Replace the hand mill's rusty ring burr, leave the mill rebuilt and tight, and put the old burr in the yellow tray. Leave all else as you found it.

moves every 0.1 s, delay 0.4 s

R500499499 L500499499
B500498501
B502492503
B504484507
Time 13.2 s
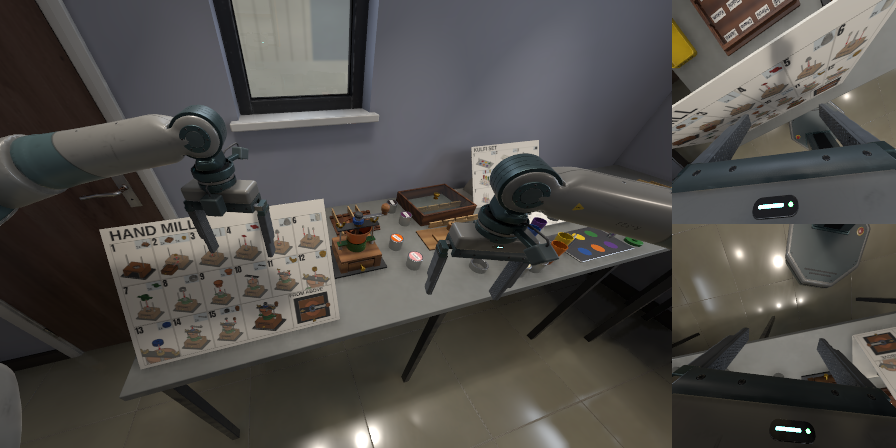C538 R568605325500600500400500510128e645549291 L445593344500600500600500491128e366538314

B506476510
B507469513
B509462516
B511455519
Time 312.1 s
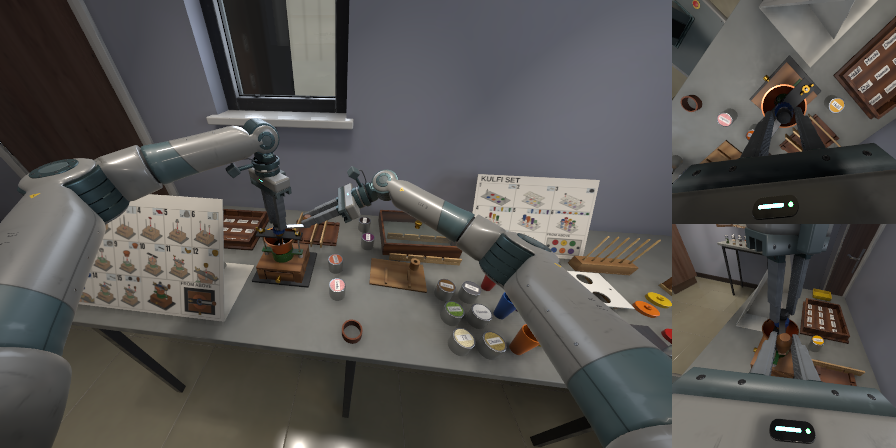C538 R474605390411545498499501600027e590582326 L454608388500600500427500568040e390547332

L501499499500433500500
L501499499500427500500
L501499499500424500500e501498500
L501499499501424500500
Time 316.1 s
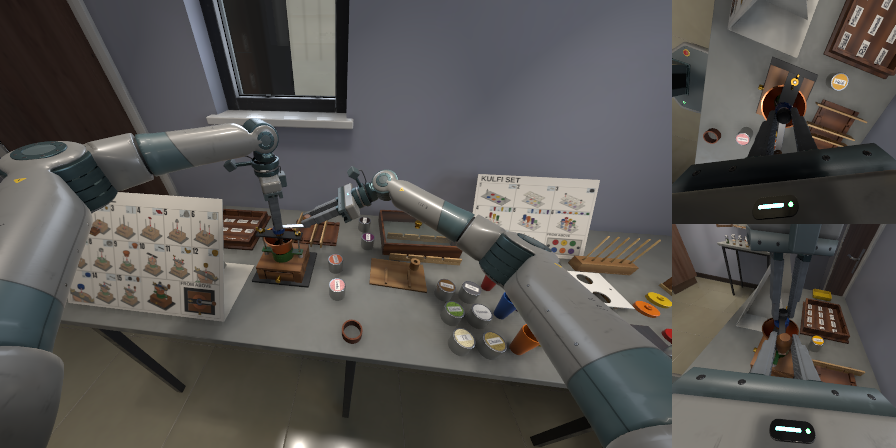C538 R474605390411545498499501600027e590582326 L454607388500600500463500593027e390540331

L501499499500576500500
L501499499500577500500
L501499499500576500500e501505501
L501499499500576500500
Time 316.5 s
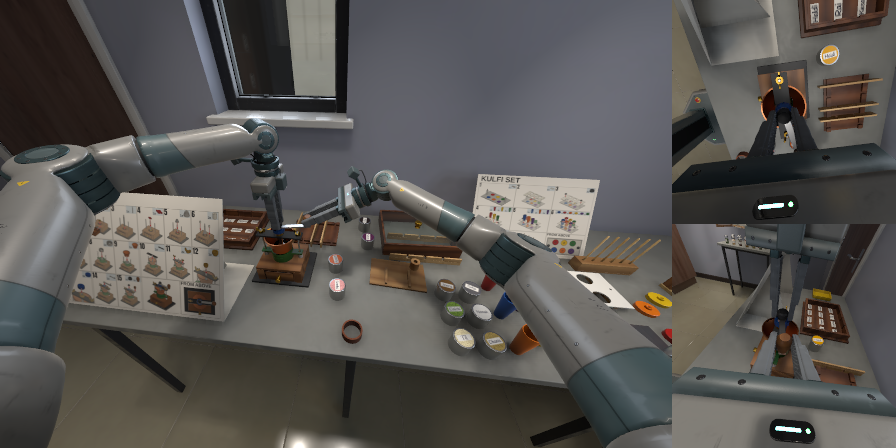C538 R474605390411545499499501600027e590582326 L454607388500600500520500598027e390541331

L501499499500576500500
L501499499500577500500e503504502
L501499499500577500500
L501499499500577500500
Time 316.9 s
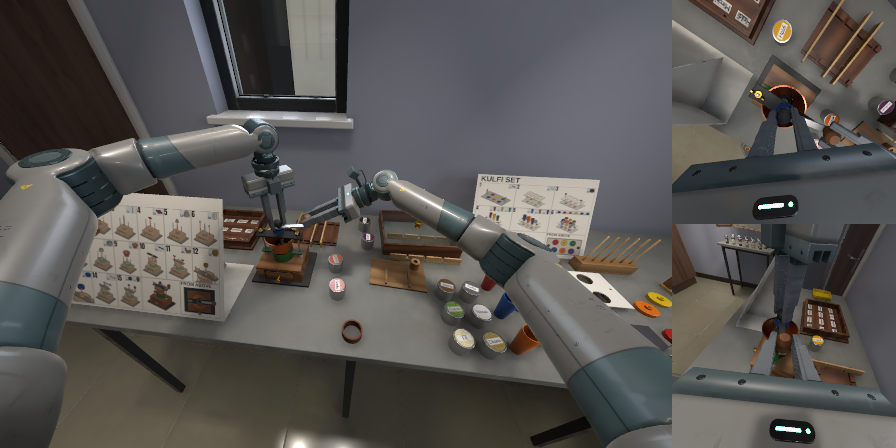C538 R474605390411545499499501600027e590582326 L454608388500600500587500550027e390543331

L501499499500577500500e503504502
L501499499500576500500
L501499499500576500500
L501499498500576500500e503503502
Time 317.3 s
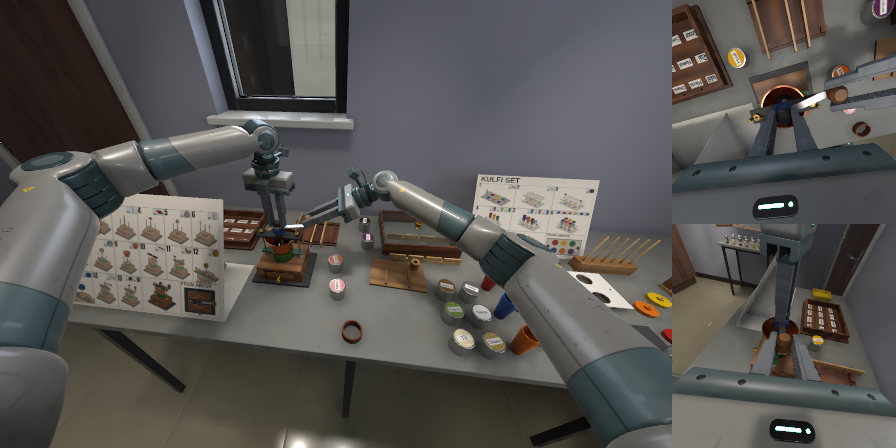C538 R474605390411545499499501600027e590582326 L454608388500600500594500467027e390544332

L501499498500577500500
L501499498500577500500
L501499499500577500500e503504502
L501499499500577500500
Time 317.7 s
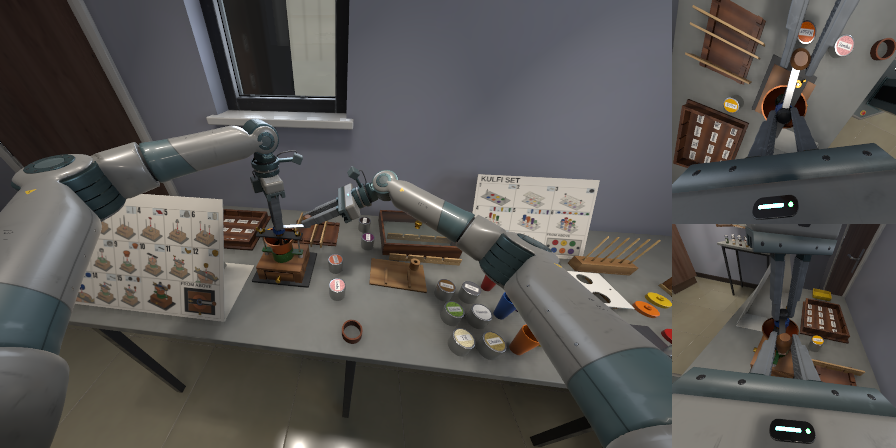C538 R474605390411545499499501600027e590582326 L454608388500600500537500407027e390545332

L501499499500576500500
L501499498500576500500e503504502
L501499498500576500500
L501499498500577500500e502501501
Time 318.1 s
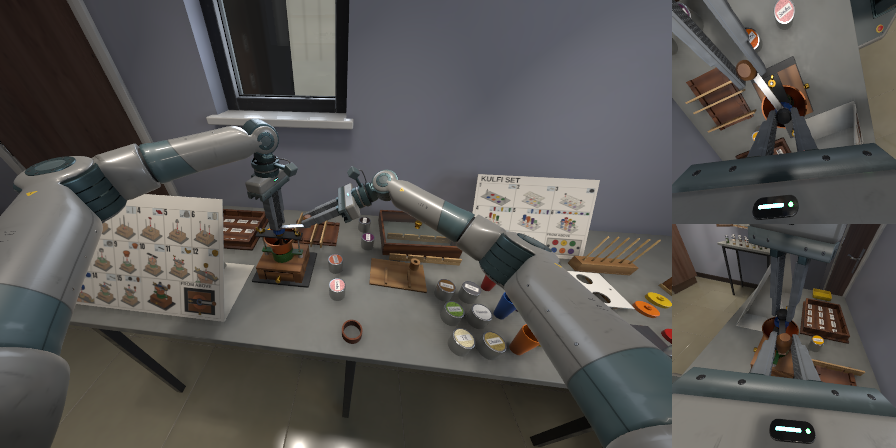C538 R474605390411545498499501600027e590582326 L454608388500600500454500411027e390546332

L501499499500577500500
L501499499500577500500
L501499499500571500500
L501499499500550500500
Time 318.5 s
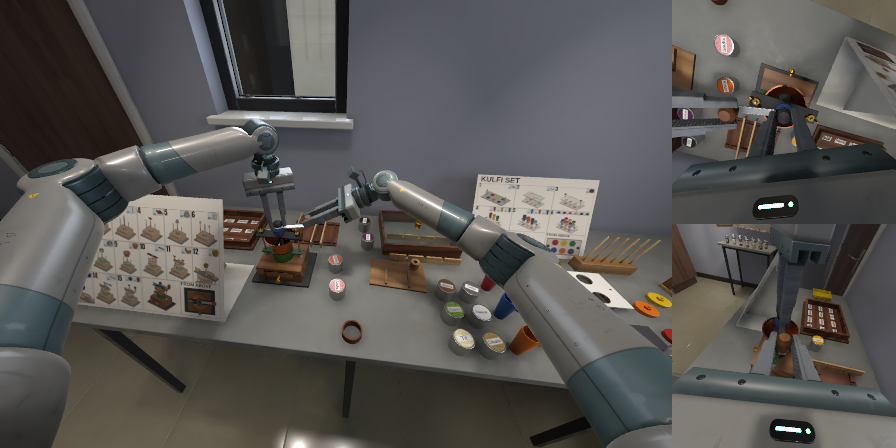C538 R474605390411545498499501600027e590582326 L454608388500600500403500477027e390547332

L501499499500528500500
hold
hold
hold
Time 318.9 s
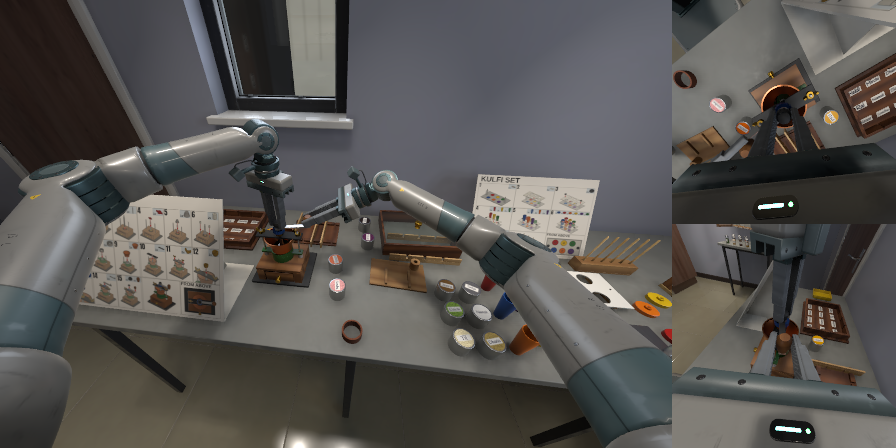C538 R474605390411545498499501600027e590582326 L454608388500600500417500556027e390548332

hold
L501499498500500500513
hold
hold
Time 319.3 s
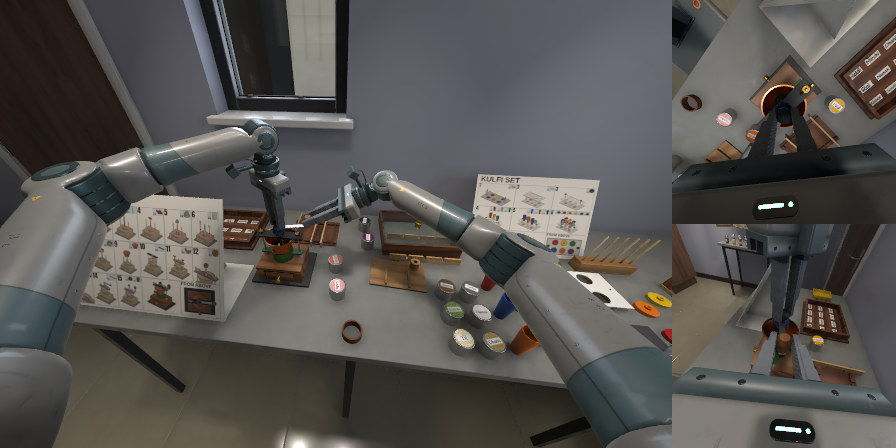C538 R474605390411545498499501600027e590582326 L454608388500600500427500568027e390548332

L500498499500485500500e501497500
L500498499500462500500
L500498499500441500500
L501499499501430500500e501498500
L501499499501426500500
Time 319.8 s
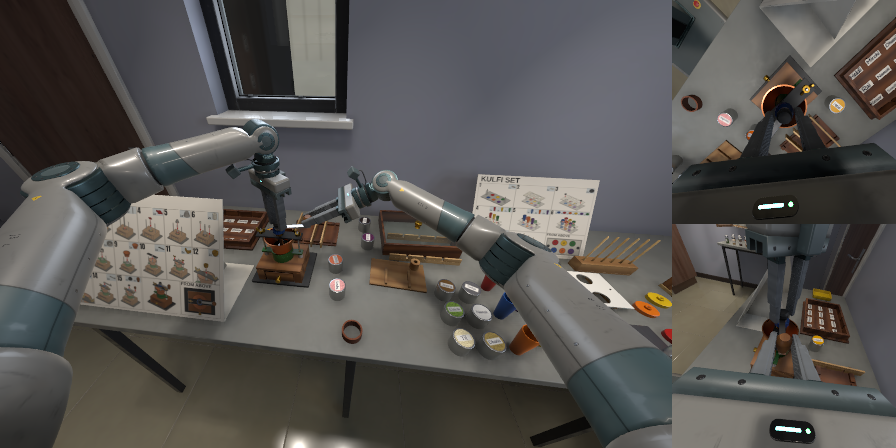C538 R474605390411545498499501600027e590582326 L454608388500600500427500568040e390548332

L501498499500424500500
L500498498500423500500e502499501
L500498498500423500500
L500498498500424501500e503495501
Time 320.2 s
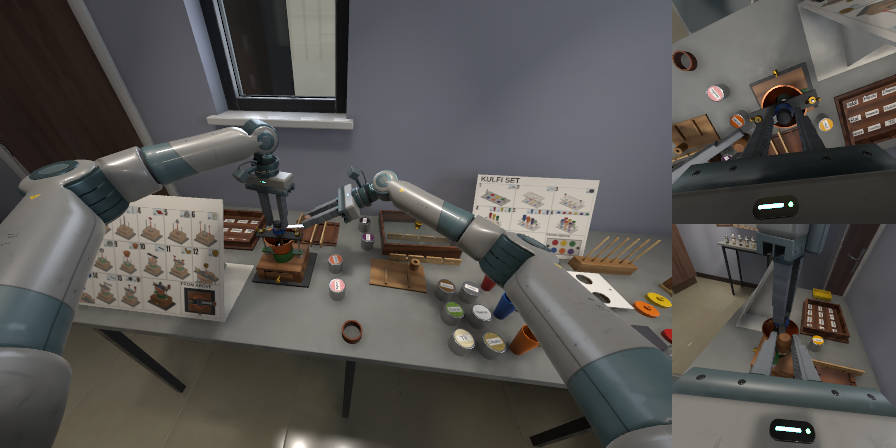C538 R474605390411545498499501600027e590582326 L454608388500600500403500522040e390547332

L501498499500424500500
L501498499500424500500
L501499499500423500500
L501499499500423500500e504497502
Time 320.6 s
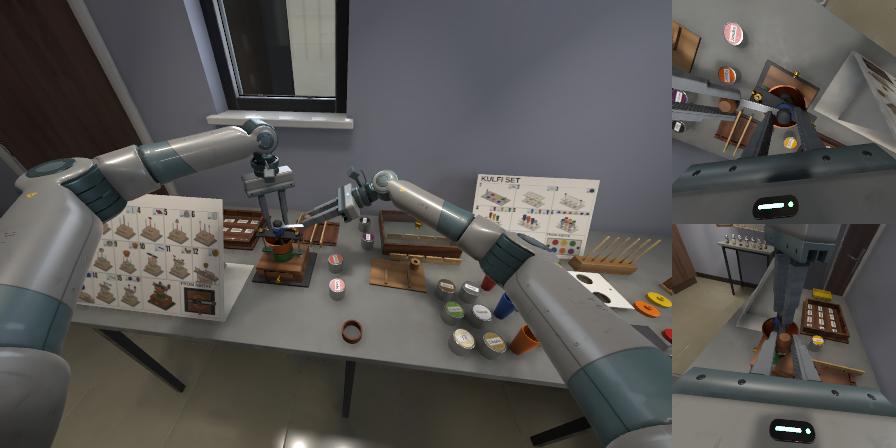C538 R474605390411545498499501600027e590582326 L454608388500600500419500441040e390547332

L501499499500423500500
L501499498500424500500
L501499498500424500500
L500499498500424500500e504497502
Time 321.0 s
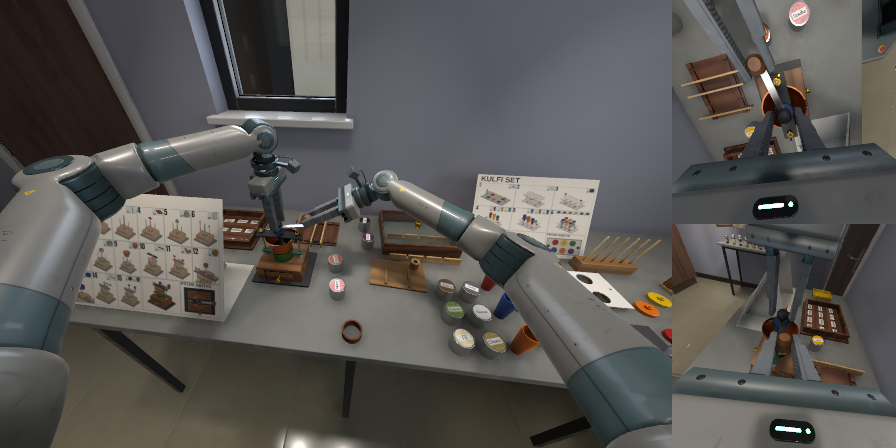C538 R474605390411545498499501600027e590582326 L454607388500600500491500400040e390546332

L500499499500423500500
L500498499500423500500
L501498499500423500500e504496502
L501499499500424500500
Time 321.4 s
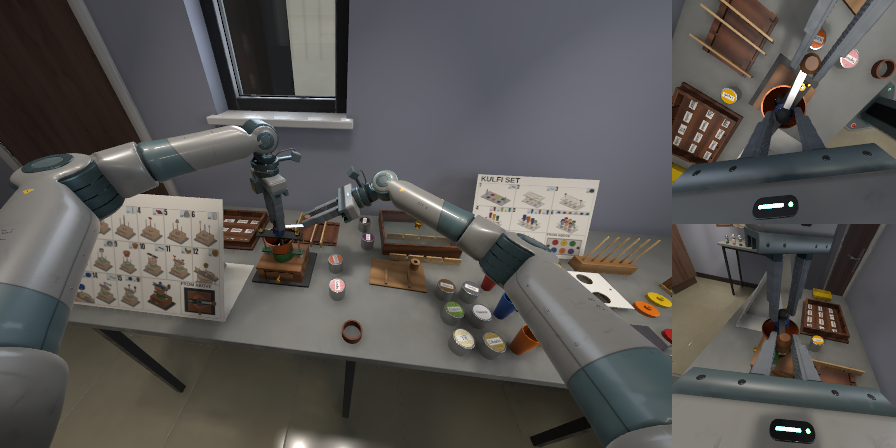C538 R474605390411545498499501600027e590582326 L454608388500600500569500428040e390545331

L501499498500424500500
L501499498500424500500e503497501
L501499498500424500500
L501499499500423500500
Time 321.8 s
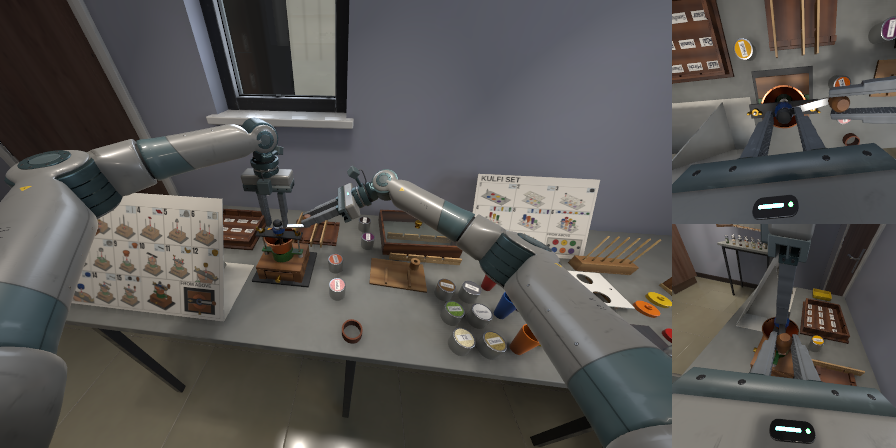C538 R474605390411545498499501600027e590582326 L454607388500600500600500506040e390543331

L501498499500423500500e503496501
L501498499501423500500
L501498499501433500500
L501499498500455500500
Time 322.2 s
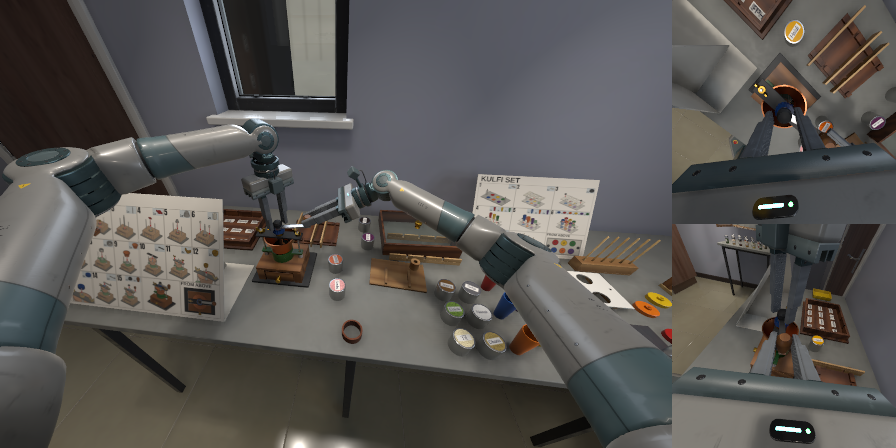C538 R474605390411545499499501600027e590582326 L454607388500600500561500579040e390542331

L500499499500476500500
hold
hold
hold
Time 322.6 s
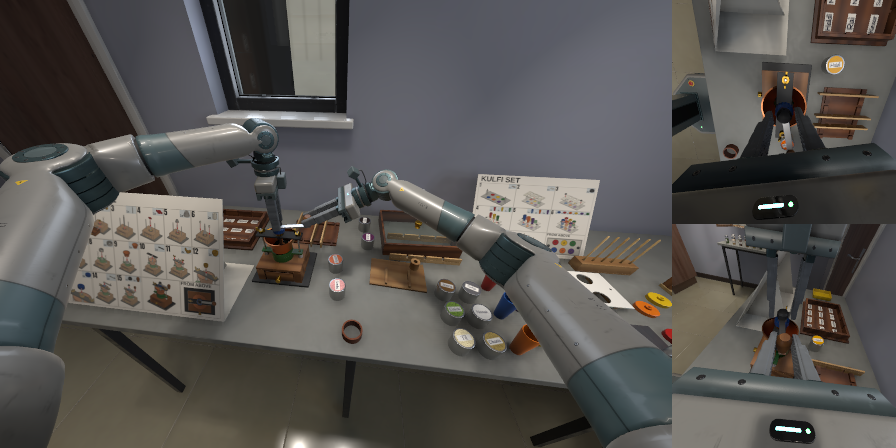C538 R474605390411545498499501600027e590582326 L454607388500600500482500598040e390541331

hold
L501499498500501500460
hold
hold
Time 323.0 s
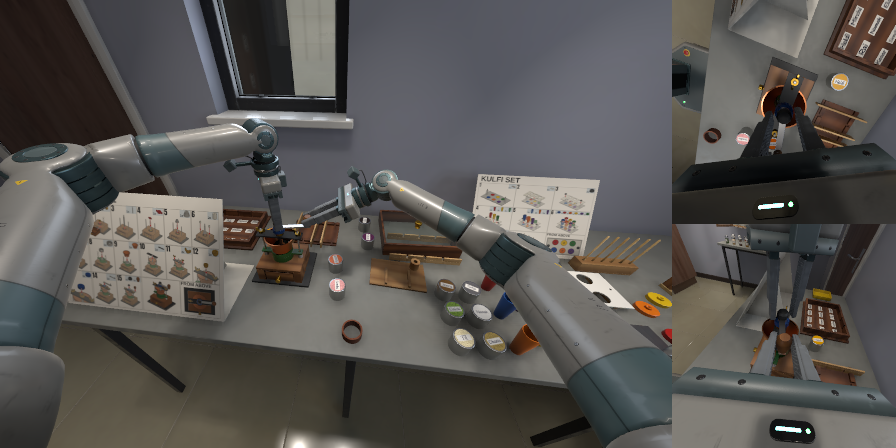C538 R474605390411545498499501600027e590582326 L454607388500600500462500593040e390541331

L501499499500500500500
L501499499500501500500
L501499499500519500500
L501499499500542500500e503502502
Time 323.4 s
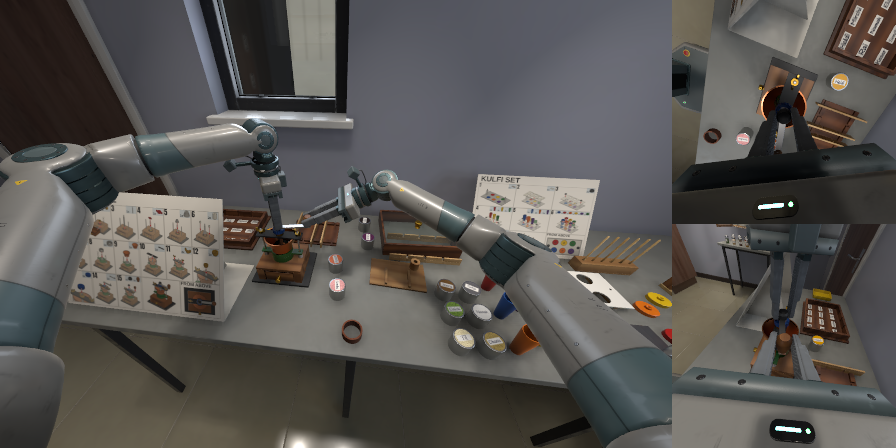C538 R474605390411545498499501600027e590582326 L454607388500600500463500593027e390541331

L501499498500562500500
L501499498500571500500
L501499498500575500500e504505503
L501499499500576500500
L501499499500577500500
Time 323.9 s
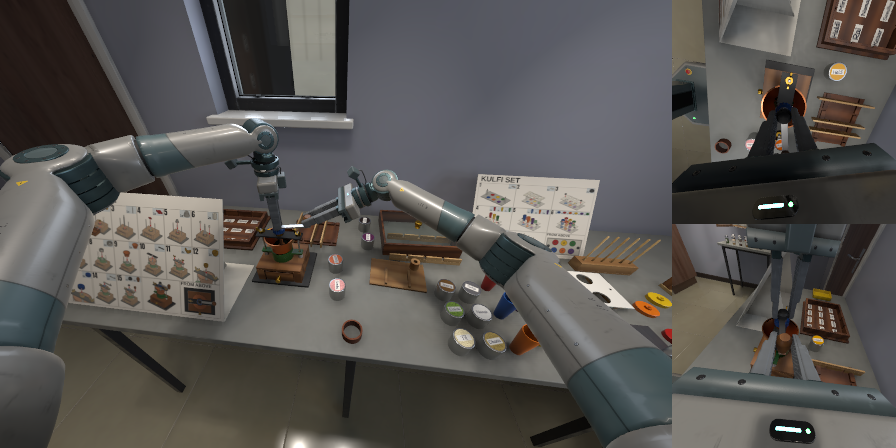C538 R474605390411545498499501600027e590582326 L454607388500600500488500599027e390541331

L501499499500577500500e504505503
L501499498500576500500
L501499498500576500500
L501499498500576500500e504504503
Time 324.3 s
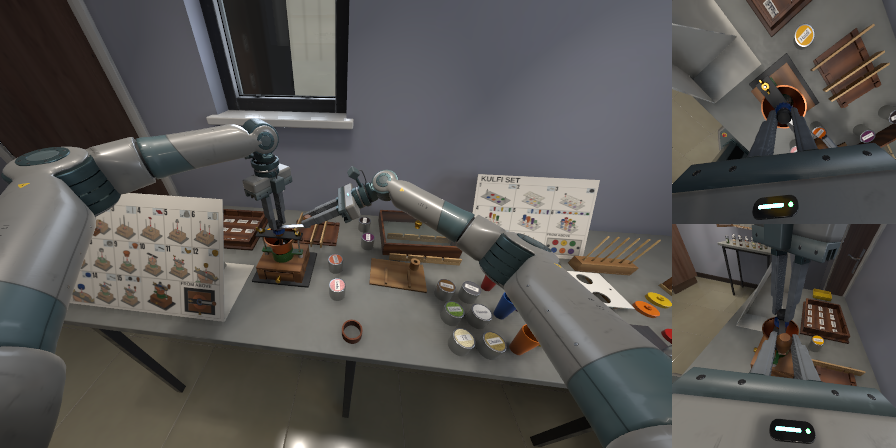C538 R474605390411545498499501600027e590582326 L454607388500600500565500576027e390542331

L501499499499577500500
L501499499499577500500
L501499498499577500500e503504502
L501499498500576500500
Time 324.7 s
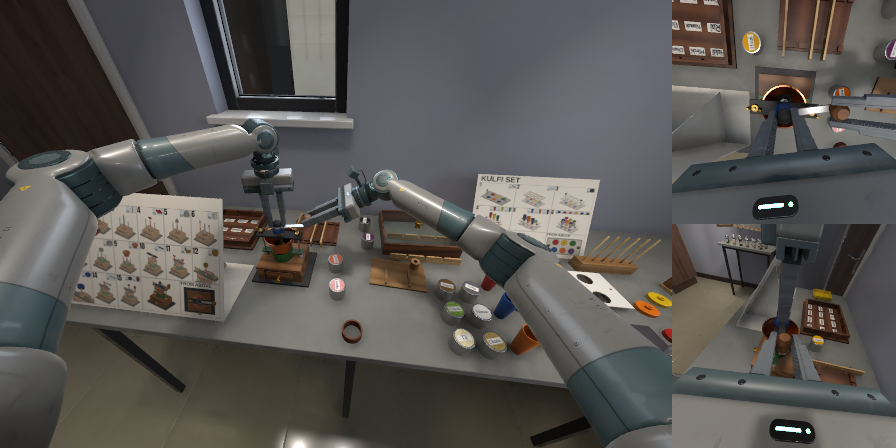C538 R474605390411545498499501600027e590582326 L454607388500600500600500501027e390543331

L500499498500576500500
L500499498500576500500e504503503
L500499498499577500500
L501499498500577500500
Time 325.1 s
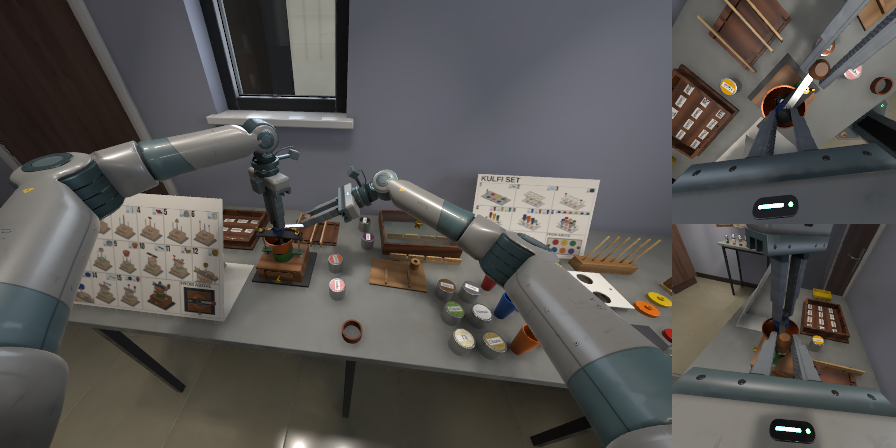C538 R474605390411545498499501600027e590582326 L454607388500600500566500425027e390544331

L501499498500577500500e503504502
L501499499500577500500
L500499499500576500500
L501499499500576500500e505502503
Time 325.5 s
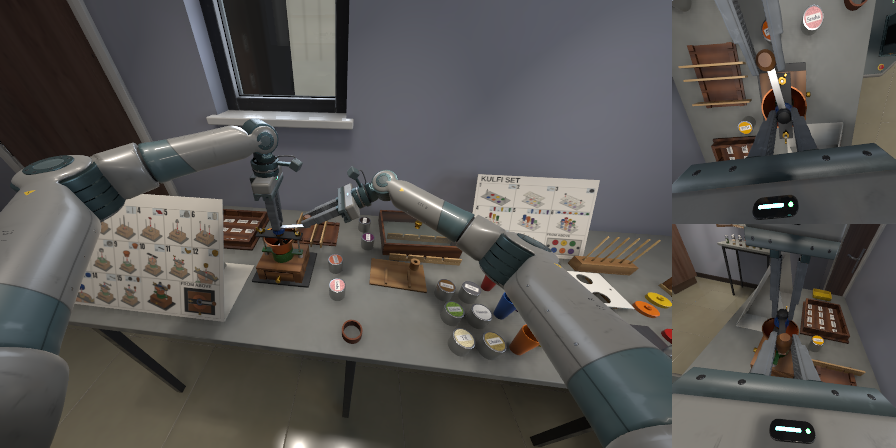C538 R474605390411545498499501600027e589582326 L454608388500600500486500401027e390545331

L501499499500576500500
L501499499500577500500
L501499499500577500500e503504502
L501499499500577500500
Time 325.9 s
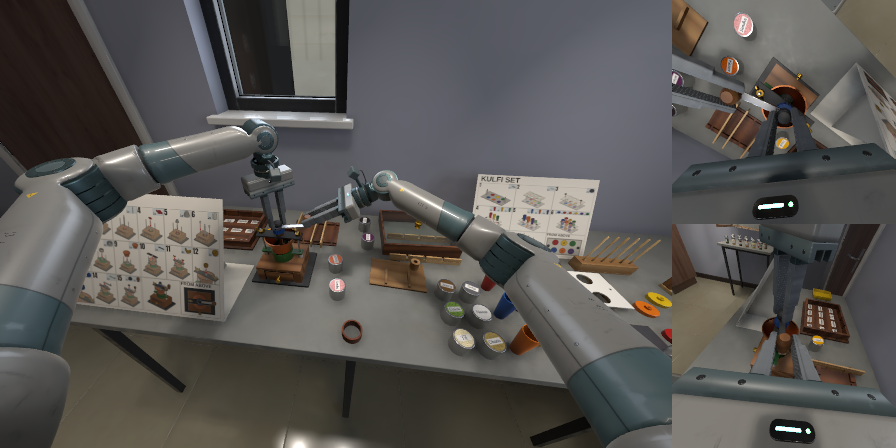C538 R474605390411545499499501600027e590582326 L454608388500600500416500445027e390547332

L501499498500564500500
L501499498500541500500
hold
L501499499500507500500
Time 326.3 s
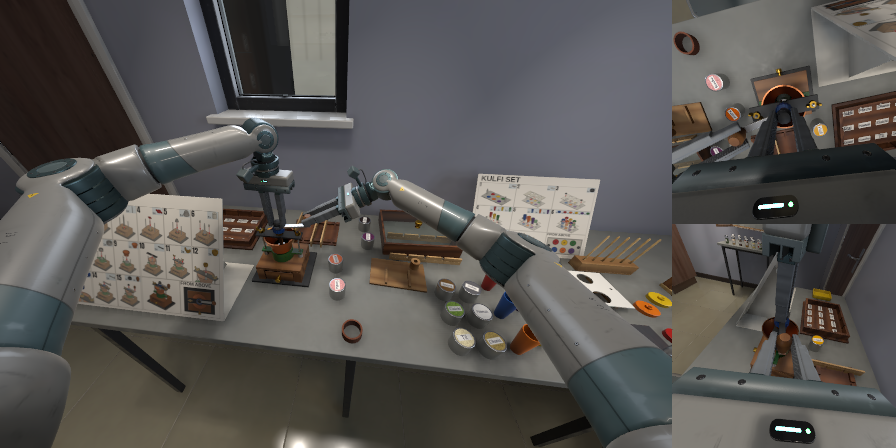C538 R474605390411545498499501600027e590582326 L454607388500600500404500528027e390547332

hold
hold
hold
L501499499500500500513
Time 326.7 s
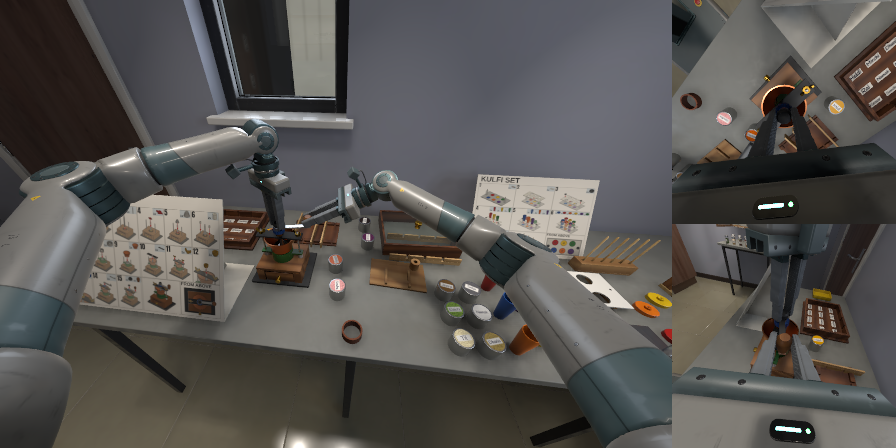C538 R474605390411545498499501600027e590582326 L454608388500600500426500567027e390548332

hold
hold
hold
L500499498500496500500
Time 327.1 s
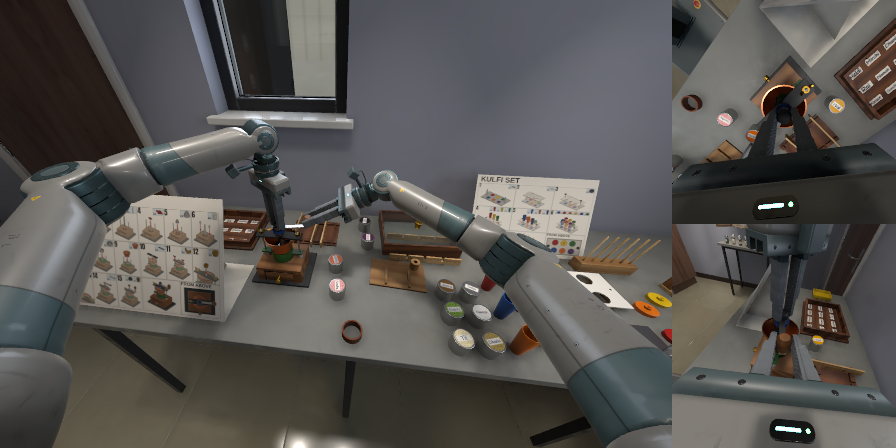C538 R474605390411545499499501600027e590582326 L454608388500600500427500568030e390548332

L500499498500476500500e501497500
L500499498501453500500
L501499499501436500500
L501499499500428500500
L501499499500425500500e505498503
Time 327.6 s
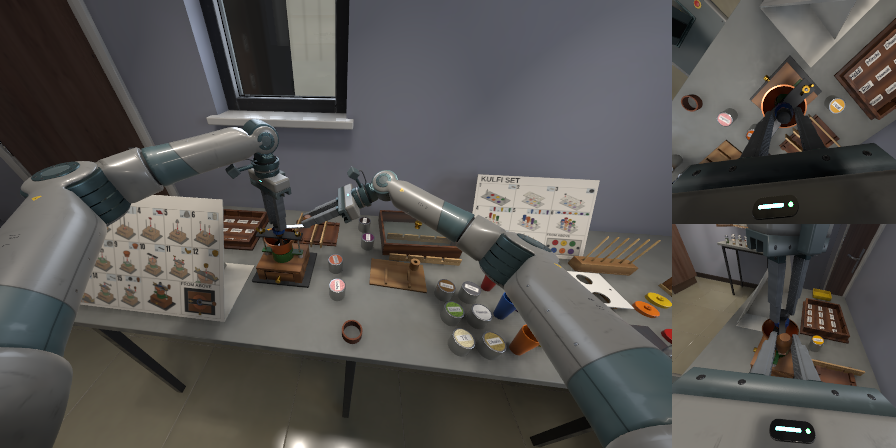C538 R474605390411545498499501600027e590582326 L454608388500600500426500567040e390548332

L501499499500424500500
L501499499500424500500
L501499498500423500500e504497502
L500499498500423500500
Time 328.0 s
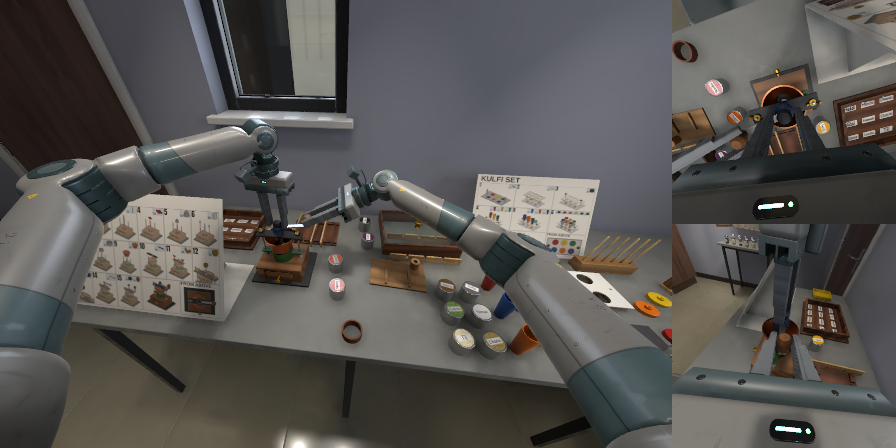C538 R474605390411545498499501600027e590582326 L454608388500600500401500514040e390547332

L500498499500423501500
L501498499500424500500
L501499499500424500500e505497503
L501499498500424500500
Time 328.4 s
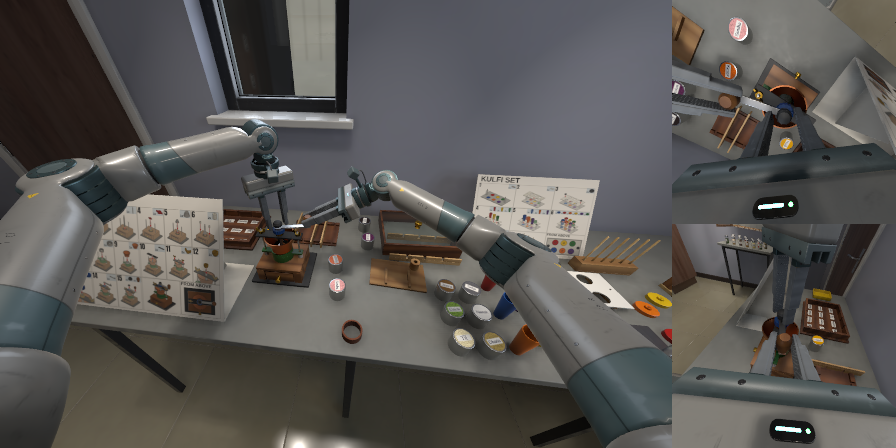C538 R474605390411545498499501600027e590582326 L454608388501600500424500435040e390547332

L501499498500423500500
L501499498500423500500e504497502
L501499499500423500500
L501498499500424500500
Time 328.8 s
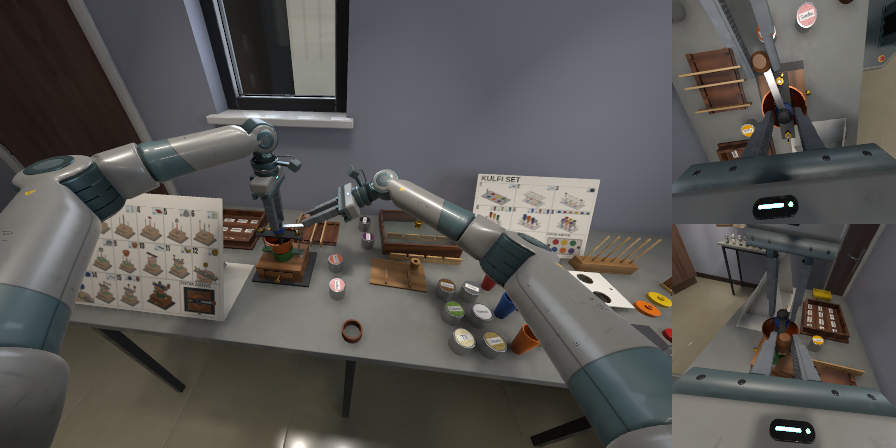C538 R474604390411545498499501600027e590582326 L454607388500600500500500400040e390545332

L500498499500424500500
L500499499500424500500e505497503
L500499499500423500500
L501499499500423500500
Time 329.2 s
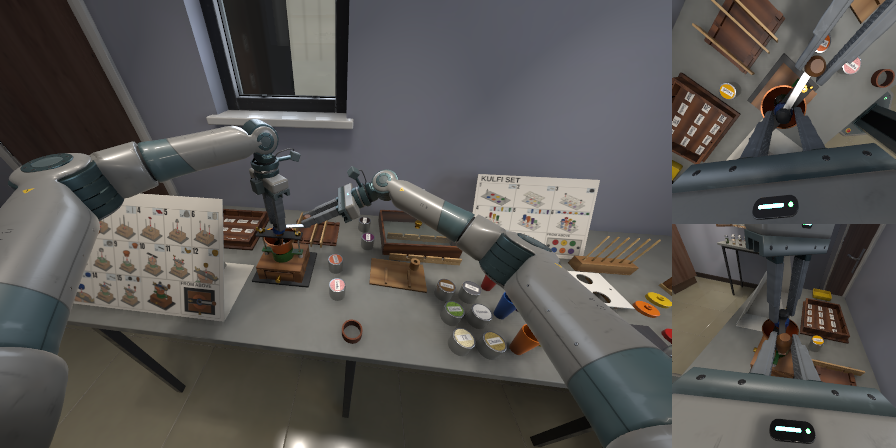C538 R474605390411545499499501600027e590582326 L454608388500600500576500434040e390544331

L501499498500424500500e503496501
L501499498500424500500
L501498499500424500500
L501499499500423500500
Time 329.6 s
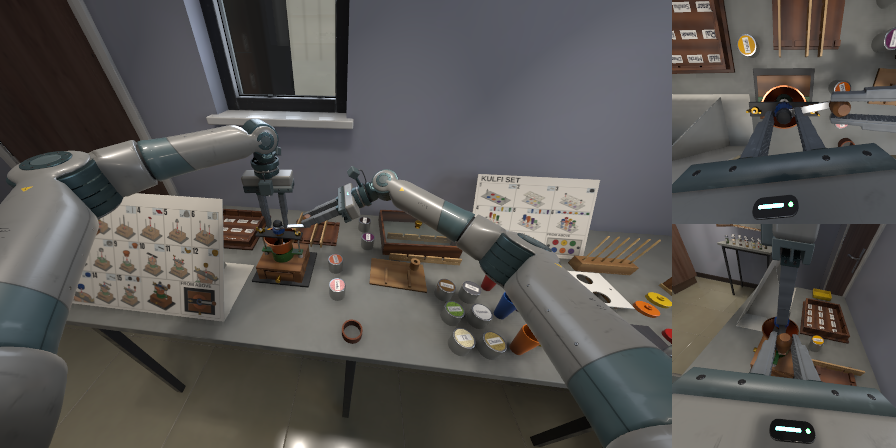C538 R474605390411545498499501600027e590582326 L454608388500600500599500514040e390543331

L501498499500423500500e503496501
L501499499501424500500
L501498499501441500500
L501499498500464500500
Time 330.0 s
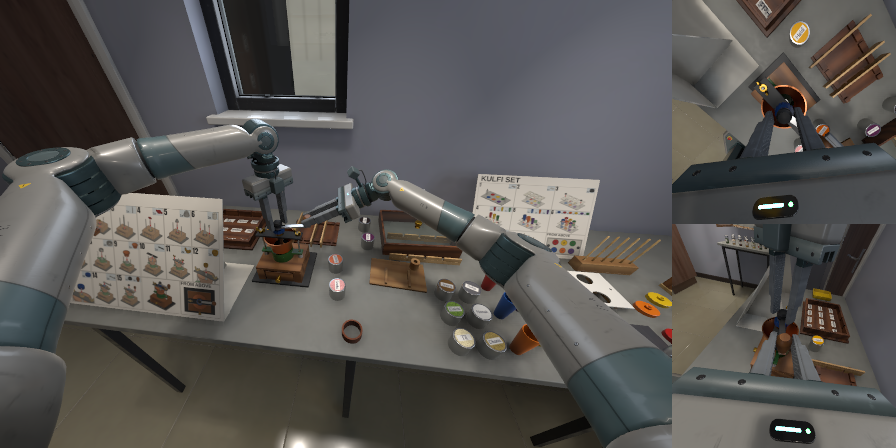C538 R474605390411545498499501600027e590582326 L454608388500600500555500584040e390542331

L500499498500484500500
hold
hold
L501499499
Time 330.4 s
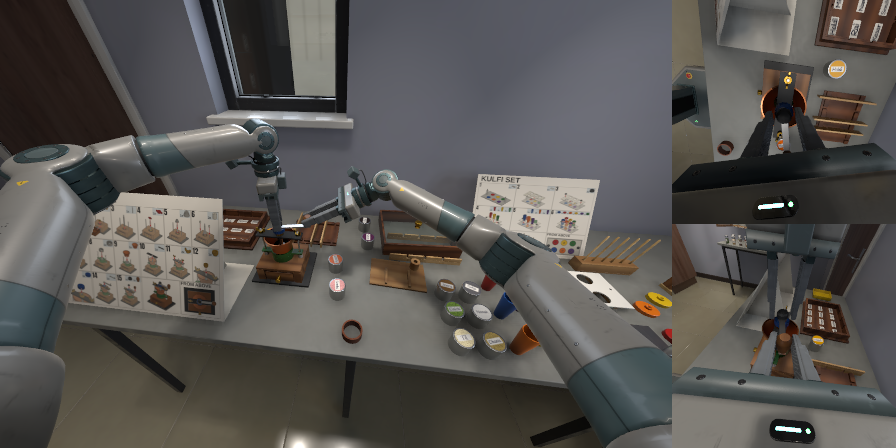C538 R474605390411545498499501600027e590582326 L454608388500600500476500597040e390541331

L501499499500500500460
hold
hold
hold
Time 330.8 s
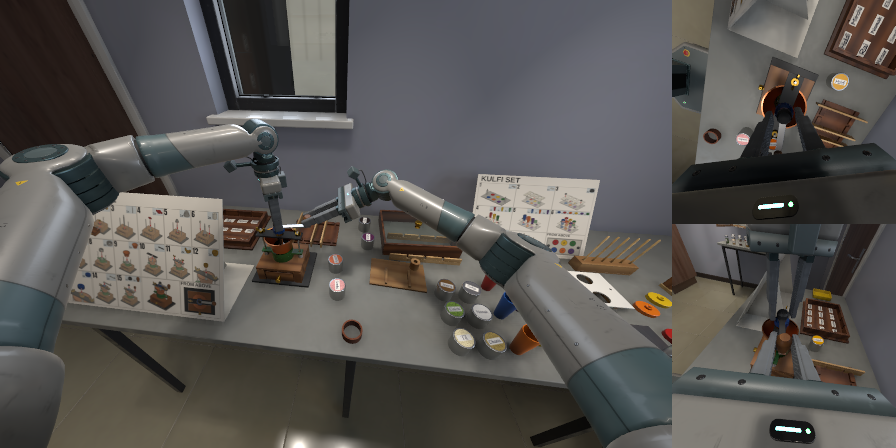C538 R474605390411545498499501600027e590582326 L454608388500600500462500593040e390541331

L501499499500507500500
L501499499500528500500
L501499499500551500500e503502502
L501499498500567500500
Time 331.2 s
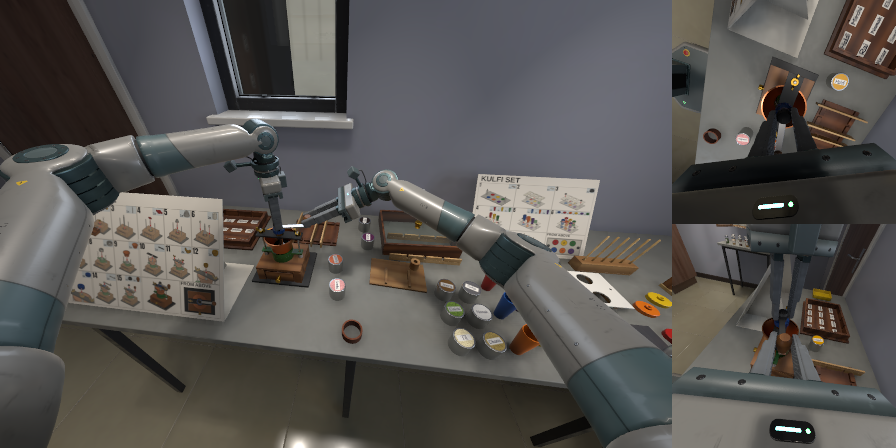C538 R474605390411545498499501600027e590582326 L454608388500600500462500593027e390541331

L501499498500573500500
L501499498500575500500
L501499499500576500500e503505502
L501499499500577500500
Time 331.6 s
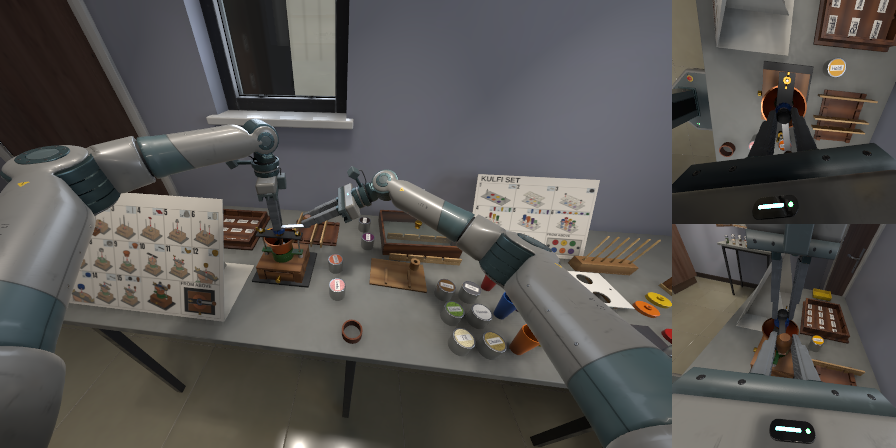C538 R474605390411545498499501600027e590582326 L454608388500600500496500600027e390541331

L501499499500577500500
L501499499500577500500e503504502
L501499499500576500500
L501499498500576500500
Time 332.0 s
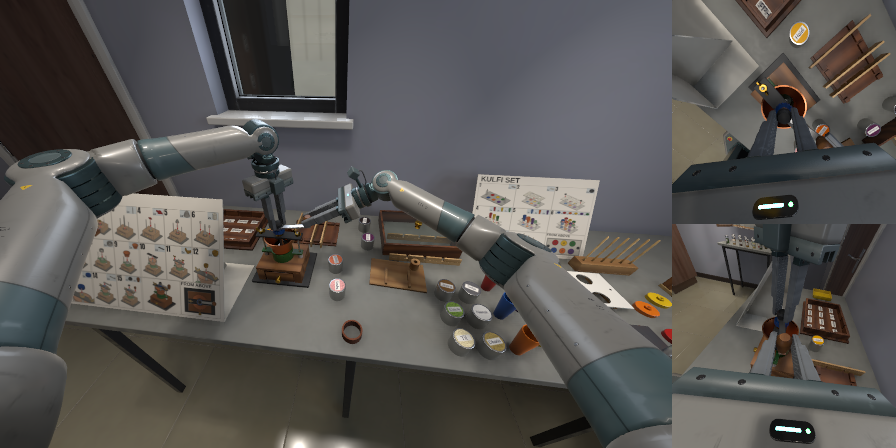C538 R474605390411545498499501600027e590582326 L454608388500600500571500570027e390543331

L501499498500576500500e504504503
L501499498500577500500
L501499499500577500500
L501499499500577500500e503504502
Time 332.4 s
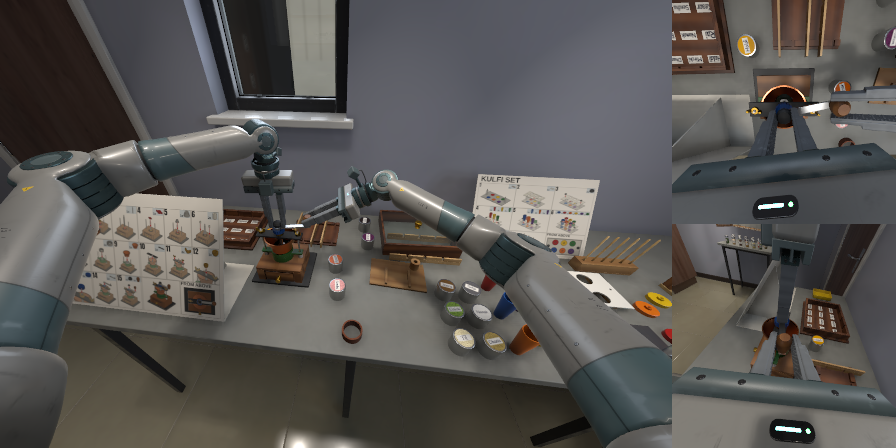C538 R474605390411545498499501600027e590582326 L454608388500600500600500492027e390544331

L501499499500576500500
L501499498500576500500
L501499498500577500500e503503502
L501499498500577500500
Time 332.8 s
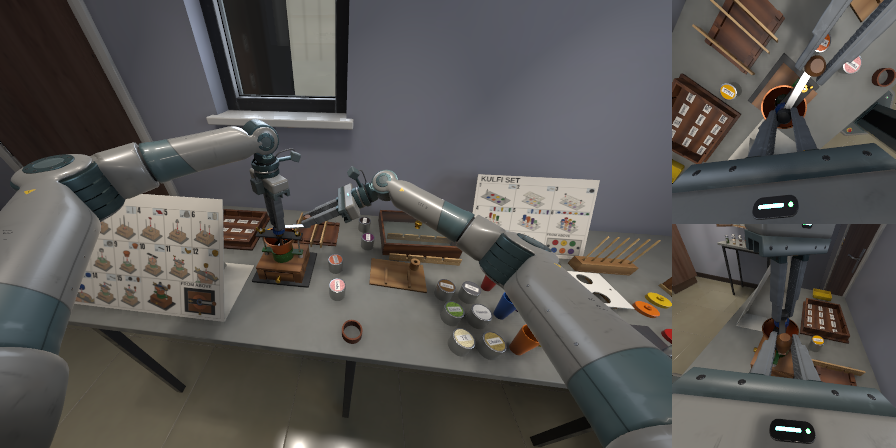C538 R474605390411545498499501600027e590582326 L454608388500600500559500419027e390545332

L501499499500577500500
L501499499500576500500e503504502
L501499499500576500500
L501499499500577500500
